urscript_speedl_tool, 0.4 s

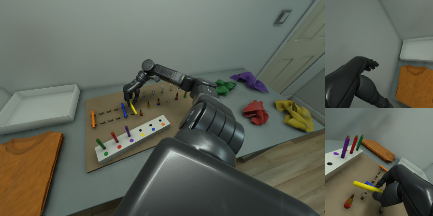R -155 487 446, -15 93 -32, -78 -31 -54, 1, tips 15 34 125, 16 56 126, 6 44 65, -10 41 58, -22 41 53. L -518 -3 37, 0 100 0, 87 0 -49, 96, tips 15 12 123, 21 -106 124, 4 -106 125, -13 -107 122, -28 -104 102. Base. Head -61 48. Camera 1369, 3 76 65, 100 -4 0

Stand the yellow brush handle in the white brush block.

speedl(in_tool([0.078, 0.028, -0.030, -0.10, -0.49, -0.52]), a=5) # right
rq_move(255) # right
set_thumb([0.000, 0.000, 0.000]) # right
set_index([0.000, 0.000, 0.000]) # right
set_middle([0.000, 0.003, -0.005]) # right
set_ring([-0.002, 0.002, -0.003]) # right
set_little([-0.001, 0.003, -0.005]) # right
speedl(in_tool([0.000, 0.000, 0.000, 0.00, 0.00, 0.00]), a=5) # left
rq_move(0) # left
set_thumb([0.000, 0.000, 0.000]) # left
set_index([0.000, 0.000, 0.000]) # left
set_middle([0.000, 0.000, 0.000]) # left
set_ring([0.000, 0.000, 0.000]) # left
set_little([0.000, 0.000, 0.000]) # left
set_base([0.000, 0.000, 0.000])
set_head([0.00, 0.00])
